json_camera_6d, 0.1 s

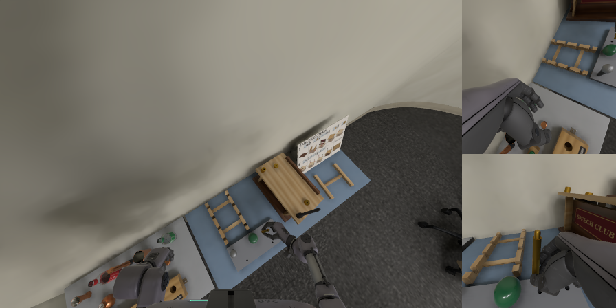R 194 442 880, -65 40 64, -17 -90 39, 7, tips 15 34 124, 21 58 125, 5 55 125, -12 42 56, -28 39 51. L -263 465 639, 3 82 57, 1 57 -82, 42, tips 15 -19 124, 23 -75 126, 5 -75 125, -11 -40 66, -27 -37 59. Base. Head 0 67. Camera 1074, 0 -39 -92
{"right": {"position": [0.194, 0.442, 0.880], "rotation": [-0.737, -0.141, -0.661, -0.175, -0.905, 0.388], "gripper": 0.007, "thumb": [0.015, 0.034, 0.124], "index": [0.021, 0.058, 0.125], "middle": [0.005, 0.055, 0.125], "ring": [-0.012, 0.042, 0.056], "little": [-0.028, 0.039, 0.051]}, "left": {"position": [-0.263, 0.465, 0.639], "rotation": [0.999, -0.037, -0.008, 0.014, 0.570, -0.821], "gripper": 0.042, "thumb": [0.015, -0.019, 0.124], "index": [0.023, -0.075, 0.126], "middle": [0.005, -0.075, 0.125], "ring": [-0.011, -0.040, 0.066], "little": [-0.027, -0.037, 0.059]}, "base": [0.000, 0.000, 0.000], "head": [0.000, 1.169]}

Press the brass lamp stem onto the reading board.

{"right": {"position": [0.185, 0.415, 0.856], "rotation": [-0.736, -0.179, -0.653, -0.132, -0.908, 0.397], "gripper": 0.000, "thumb": [0.017, 0.050, 0.119], "index": [0.020, 0.049, 0.122], "middle": [0.005, 0.048, 0.121], "ring": [-0.012, 0.043, 0.056], "little": [-0.028, 0.040, 0.050]}, "left": {"position": [-0.263, 0.466, 0.639], "rotation": [0.999, -0.036, -0.008, 0.014, 0.570, -0.821], "gripper": 0.042, "thumb": [0.015, -0.019, 0.124], "index": [0.023, -0.076, 0.126], "middle": [0.005, -0.076, 0.126], "ring": [-0.011, -0.040, 0.066], "little": [-0.027, -0.037, 0.059]}, "base": [0.000, 0.000, 0.000], "head": [0.002, 1.169]}
